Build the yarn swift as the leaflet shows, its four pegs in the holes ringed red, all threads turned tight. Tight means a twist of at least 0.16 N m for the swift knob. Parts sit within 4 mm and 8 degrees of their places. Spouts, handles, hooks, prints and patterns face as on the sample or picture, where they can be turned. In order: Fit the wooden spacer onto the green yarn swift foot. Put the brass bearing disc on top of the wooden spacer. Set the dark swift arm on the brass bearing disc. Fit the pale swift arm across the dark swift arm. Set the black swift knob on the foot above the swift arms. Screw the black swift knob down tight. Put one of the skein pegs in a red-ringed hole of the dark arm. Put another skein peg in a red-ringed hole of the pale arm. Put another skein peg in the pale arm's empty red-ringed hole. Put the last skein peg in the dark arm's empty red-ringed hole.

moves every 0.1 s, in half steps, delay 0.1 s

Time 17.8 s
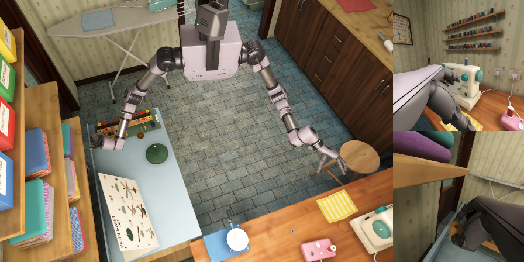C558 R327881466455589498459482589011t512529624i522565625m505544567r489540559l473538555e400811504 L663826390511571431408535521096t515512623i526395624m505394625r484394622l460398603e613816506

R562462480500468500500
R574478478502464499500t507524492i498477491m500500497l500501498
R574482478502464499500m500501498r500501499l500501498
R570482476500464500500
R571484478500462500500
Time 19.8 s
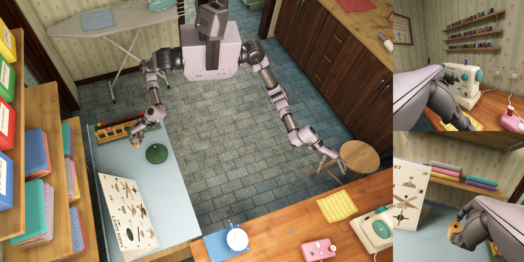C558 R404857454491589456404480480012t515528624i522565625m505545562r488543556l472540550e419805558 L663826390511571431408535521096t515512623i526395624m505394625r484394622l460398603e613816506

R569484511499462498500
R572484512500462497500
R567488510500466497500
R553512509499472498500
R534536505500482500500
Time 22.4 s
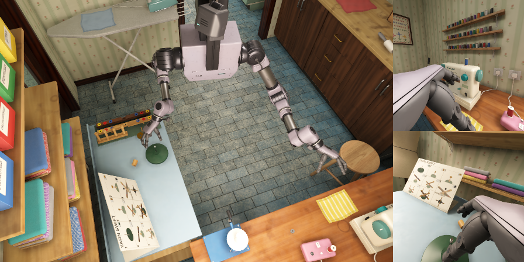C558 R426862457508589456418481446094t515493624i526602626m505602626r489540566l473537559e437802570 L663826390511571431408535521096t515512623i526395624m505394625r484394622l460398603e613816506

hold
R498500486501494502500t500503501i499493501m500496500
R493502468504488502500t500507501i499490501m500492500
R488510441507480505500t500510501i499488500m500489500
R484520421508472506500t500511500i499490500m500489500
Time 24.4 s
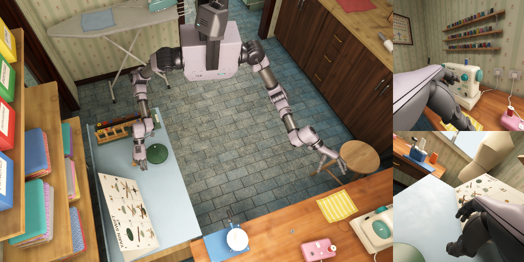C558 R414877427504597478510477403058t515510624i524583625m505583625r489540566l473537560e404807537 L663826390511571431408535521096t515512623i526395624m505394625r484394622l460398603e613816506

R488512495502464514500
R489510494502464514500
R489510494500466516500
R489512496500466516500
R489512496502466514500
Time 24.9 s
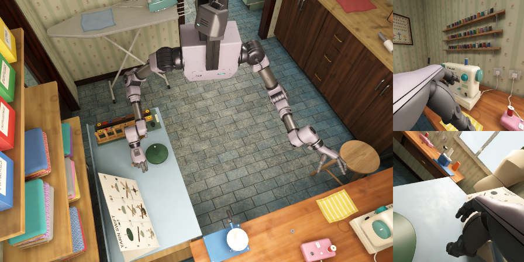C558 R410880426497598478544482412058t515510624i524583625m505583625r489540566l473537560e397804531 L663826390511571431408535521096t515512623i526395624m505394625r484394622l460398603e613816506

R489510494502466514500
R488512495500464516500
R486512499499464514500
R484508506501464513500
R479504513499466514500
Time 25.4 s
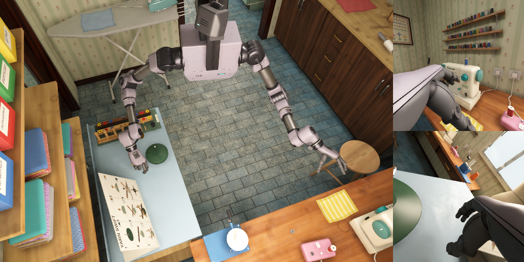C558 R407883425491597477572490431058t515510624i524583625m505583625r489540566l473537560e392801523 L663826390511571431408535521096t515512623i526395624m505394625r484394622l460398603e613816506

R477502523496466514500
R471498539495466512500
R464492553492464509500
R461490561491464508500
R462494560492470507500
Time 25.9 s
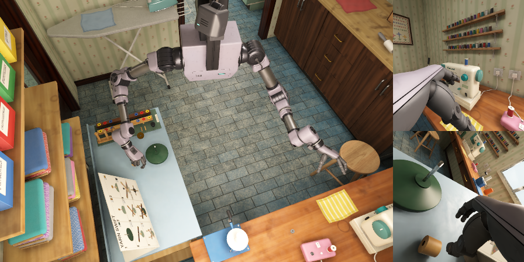C558 R400883433488594469591498459058t515510624i524583625m505583625r489540566l473537560e382788520 L663826390511571431408535521096t515512623i526395624m505394625r484394622l460398603e613816506

R475510541495480504500
R487524519497490503500
R499520508
R501508504500498500500
R497500500
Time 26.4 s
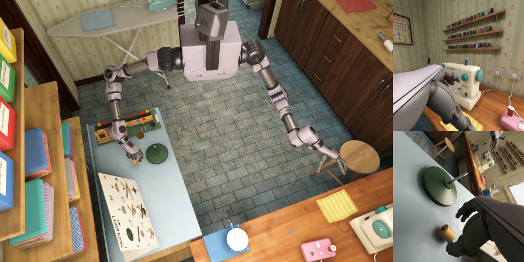C558 R394885442490592463597500474058t515510624i524583625m505583625r489540566l473537560e378781520 L663826390511571431408535521096t515512623i526395624m505394625r484394622l460398603e613816506

hold
R500500500
hold
Rt500502500i500498500m500498500
R500508497t500505500i500495500m500495500
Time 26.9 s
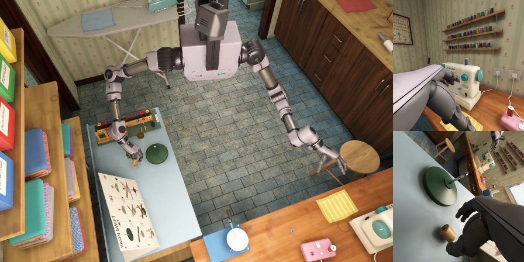C558 R394885442490592463597500474058t515510624i524583625m505583625r489540566l473537560e378782520 L663826390511571431408535521096t515512623i526395624m505394625r484394622l460398603e613816506

R499520496502500499500t500505500
R500530494t500505500i500495500m500495500
R500534494503502500500t500504500i500495500m500495500
R500530494t500504500i500495500m500495500
R499522496t500504500i500495500m500495500
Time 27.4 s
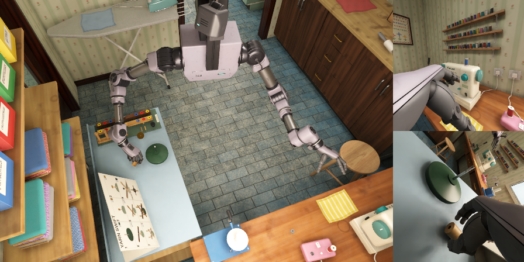C558 R394892441491593464596500474044t515517624i523576625m505576625r489540566l473537560e384791520 L663826390511571431408535521096t515512623i526395624m505394625r484394622l460398603e613816506

R500512497t500504500i500495500m500495500
R500504500t500504500i500495500m500495500
Rt500504500i500495500m500495500
Rt500504500i500495500m500495500
Rt500504500i500495500m500495500
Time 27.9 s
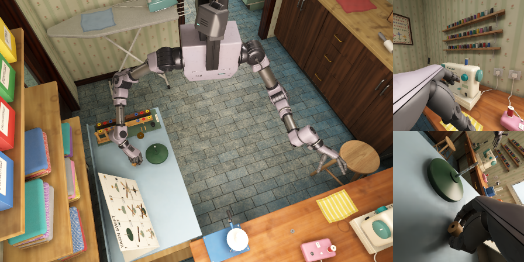C558 R394894440490593464596500474030t515523624i522568625m505568625r489540566l473537560e386795520 L663826390511571431408535521096t515512623i526395624m505394625r484394622l460398603e613816506

Rt500504500i500495500m500495500
Rt499500500i500495500m500495500
Rt500505499i500497499m500497499
Rt501517496i500493498m500494497r500500498l500500498
Rt503528491i499490496m500490495r500500497
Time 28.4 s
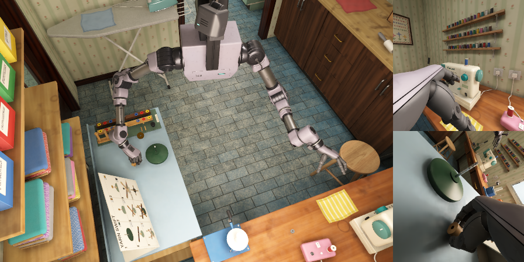C558 R394894440490593464596500474025t515524625i522563625m505563626r489540566l473537560e386795520 L663826390511571431408535521096t515512623i526395624m505394625r484394622l460398603e613816506

Rt503529490i499488496m500488494r500500497l500500497
Rt503529490i499485495m500486494r500500497
Rr500500497l500500498
Rr500500497l500500498
R500496500r500500497l500500498
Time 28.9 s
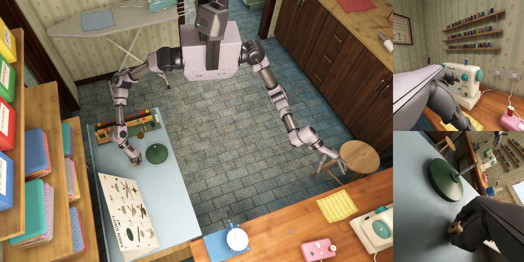C558 R394894440490593464596500474022t515527624i522563625m505563625r489540561l473537556e386795520 L663826390511571431408535521096t515512623i526395624m505394625r484394622l460398603e613816506

R500482500
R500466500502500499500r500501497l500501498
R504456502508506493500
R514452504516512488500
R519460507522514483500r500501499l500501498
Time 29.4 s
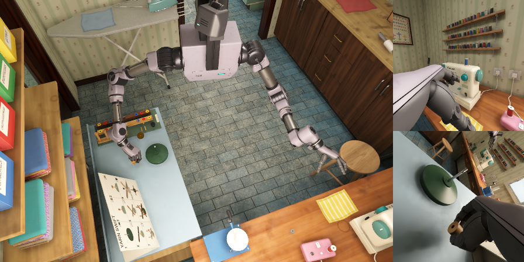C558 R394887441492594468596498470022t515526624i522563625m505563625r488541557l473538553e381787520 L663826390511571431408534521096t515512623i526395624m505394625r484394622l460398603e613816506

R522468507527516479500
R521472506528518481500
R521472506527518482500t504529490r500501499l500501499
R519472507525518480500
R519474507525516480500
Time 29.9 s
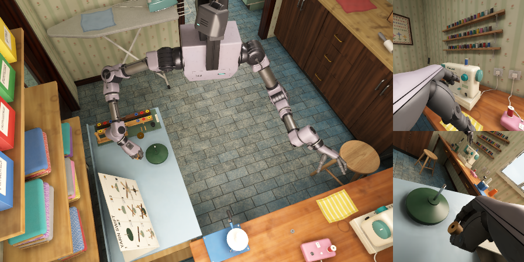C558 R401878443506600493588491454022t515527624i522563625m505563625r488542556l472540551e376778515 L663826390511571431408535521096t515512623i526395624m505394625r484394622l460398603e613816506

R519474507527516479500
R519474507527518479500
R519474507527518482500
R519474507527518482500
R521474508527518479500
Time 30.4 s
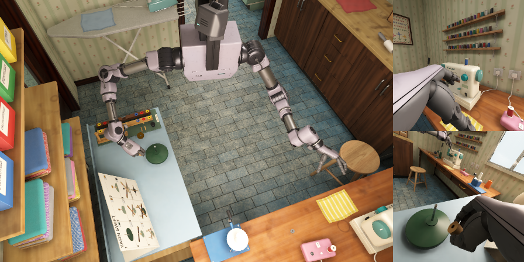C558 R407871446525596515577489437022t515527624i522563625m505563625r488543556l472540551e375774512 L663826390511571431408535521096t515512623i526395624m505394625r484394622l460398603e613816506

R521476508527518479500
R521476508525516480500
R518476508525516480500
R518478508527518479500
R519480510527518479500
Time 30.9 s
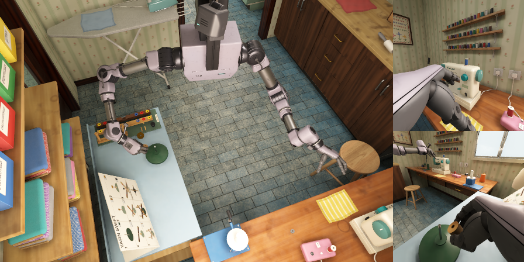C558 R413863449546583531564493423022t515527624i522563625m505563625r488543556l472540551e374772510 L663826390511571431408535521096t515512623i526395624m505394625r484394622l460398603e613816506

R521482511524518479500
R519486510521518476500
R519490510520518474500
R521494511519518473500
R519500513516518473500
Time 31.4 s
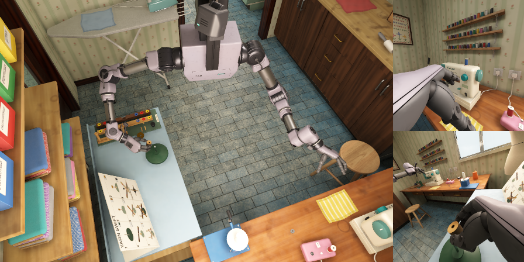C558 R420859452568563537549498413022t515527624i522563625m505563625r488543556l472540551e375774512 L663826390511571431408535521096t515512623i526395624m505394625r484394622l460398603e613816506

R519504513515520471500
R519508513513520472500
R518514511513516475500
R511526506508510485500
R505532503505506493500
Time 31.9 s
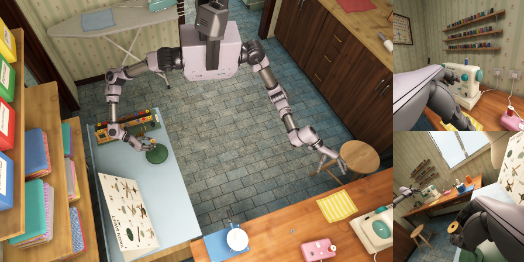C558 R425860455587539531533500406022t515527624i522563625m505563625r488543556l472540551e380785517 L663826390511571431408535521096t515512623i526395624m505394625r484394622l460398603e613816506

R503522500
hold
hold
hold
hold
hold
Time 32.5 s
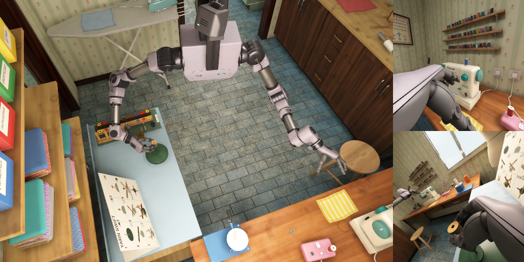C558 R426864455588537530532501405022t515527624i522563625m505563625r488543556l472540551e384791519 L663826390511571431408535521096t515512623i526395624m505394625r484394622l460398603e613816506

R500504500499498498500
R497508500497498497500
R499510498
R500512500
R500512500
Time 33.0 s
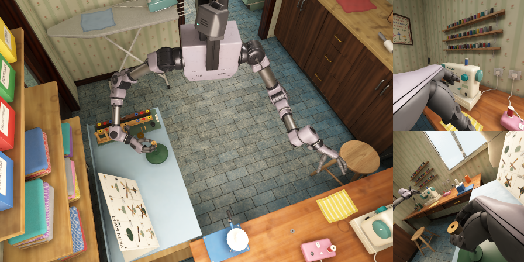C558 R426866455588536530533499405022t515527624i522563625m505563625r488543556l472540551e385793518 L663826390511571431408535521096t515512623i526395624m505394625r484394622l460398603e613816506

R500510500t505529490
hold
hold
hold
R498518501
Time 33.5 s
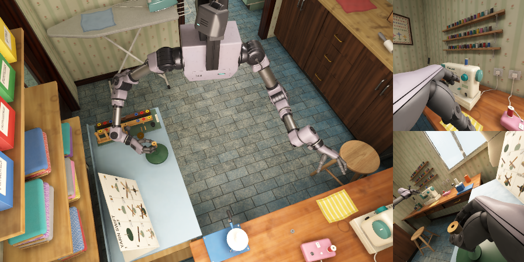C558 R426867455588536530533499405022t516527624i522564625m505563625r488543556l472540551e387795518 L663826390511571431408535521096t515512623i526395624m505394625r484394622l460398603e613816506

R498536501
R500548500
R500554500
R500552500
R500544500498500501500
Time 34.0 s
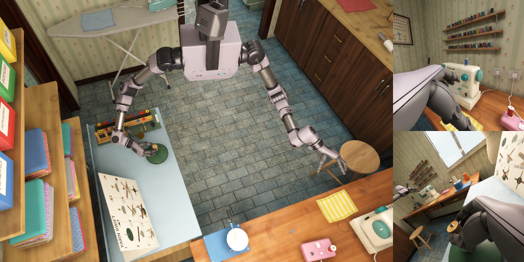C558 R425878455588536530532499405022t517527624i522564625m505563625r488543556l472540551e394804515 L663826390511571431408535521096t515512623i526395624m505394625r484394622l460398603e613816506

R500532500t502528490
R500520500
R500510500
hold
hold
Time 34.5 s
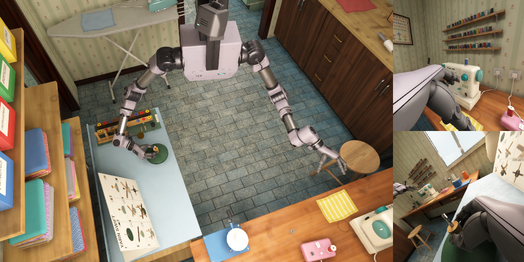C558 R426885455588537530532498405022t516527624i522564625m505563625r488543556l472540551e399810510 L663826390511571431408535521096t515512623i526395624m505394625r484394622l460398603e613816506

hold
Rt501515496i499492498m500493497
R500500500500502500500t500501500i500499500m500499500
R500498500t500499500i500501500m500501500
R497496500
R490490498t500500499i500501500m500501500
R481480493t500500499i500501500
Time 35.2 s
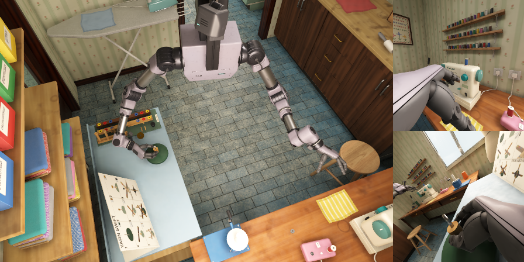C558 R425884455588537529532498405026t516524625i522565626m505565626r488543556l472540551e399809511 L663826390511571431408535521096t515512623i526395624m505394625r484394622l460398603e613816506

R467464487t500496500i500505500m500505500r500500501
R457454479500502503500t500493500i501509499m500509499r500498505l500499504
R456458462499510511500t499491500i501511499m500511499r500499505
R461464447499518520500t499492500i501509500m500510500r500499505l500499504
R469472437498522525500t499496500r500499505l500499504
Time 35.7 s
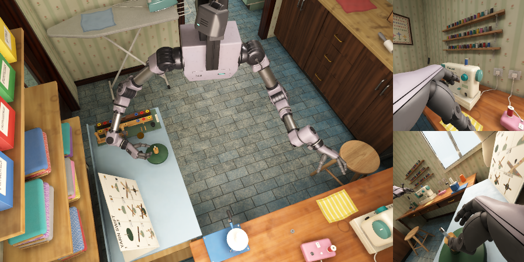C558 R416875449588540526529500404041t516518624i523574625m505574625r488541559l473539554e391802511 L663826390511571431408535521096t515512623i526395624m505394625r484394622l460398603e613816506

R472478434498526528500r500499505l500499504
R474480435498526528500
R476480436498524528500r500500502l500499502
R474482437498524528500
R474484440498526528500
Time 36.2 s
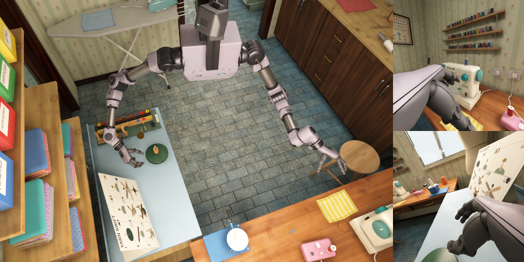C558 R408870431578562507507503400050t515514624i523579626m505580625r489540566l473538559e382789512 L663826390511571431408535521096t515512623i526395624m505394625r484394622l460398603e613816506

R473484449500526530500
R476486457501524528500
R479486470503522524500
R483488483504518520500
R482488489506518522500
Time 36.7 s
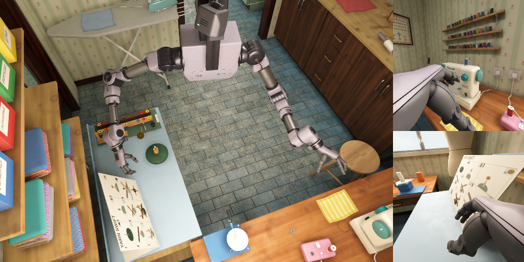C558 R401866418560580493484503401050t515514624i523579626m505580625r489540566l473537559e378782513 L663826390511571431408535521096t515512623i526395624m505394625r484394622l460398603e613816506

R482488495507520523500
R483488505510522523500
R479490513513524523500
R478490517513524523500
R477490520514524525500
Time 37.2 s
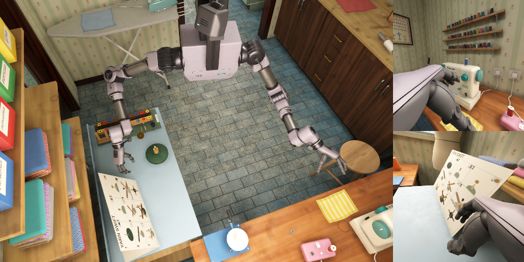C558 R395863418541591491466506406050t515514624i523579626m505580625r489540566l473537559e378781519 L663826390511571431408535521096t515512623i526395624m505394625r484394622l460398603e613816506

R476488521514524525500
R477488520513524523500
R477488520514524525500
R477490520516522524500
R479490519516522524500
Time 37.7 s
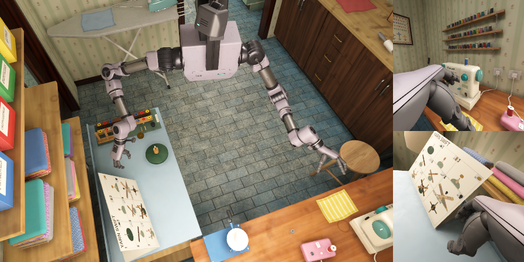C558 R388860423517599497444507418050t515514624i523579626m505580625r489540566l473537559e376776519 L663826390511571431408535521096t515512623i526395624m505394625r484394622l460398603e613816506

R479490519516522524500
R479490521516522524500
R479490519516522524500
R480492517514520522500
R488494513510516518500
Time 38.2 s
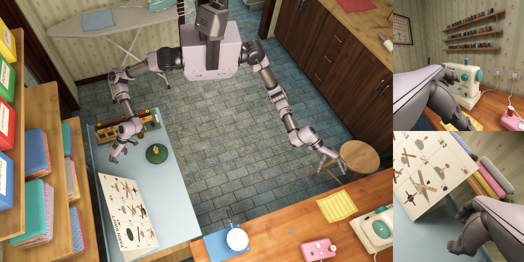C558 R381857429495599510426503432050t515514624i523579626m505580625r489540566l473537559e383790520 L663826390511571431408535521096t515512623i526395624m505394625r484394622l460398603e613816506

R489496509508510512500
hold
R498500501501502502500
hold
hold
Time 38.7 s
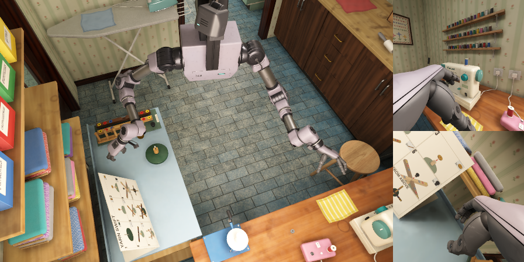C558 R378856432488598516421500439050t515514624i523579626m505580625r489540566l473537559e389799520 L663826390511571431408535521096t515512623i526395624m505394625r484394622l460398603e613816506

hold
Rt500497501i500504501m500495498
Rt500489501i501512501m500482488
Rt500481500i502519500m500469471
Rt501479499i502518499m500471458
Rt500484498i501513498m500485465
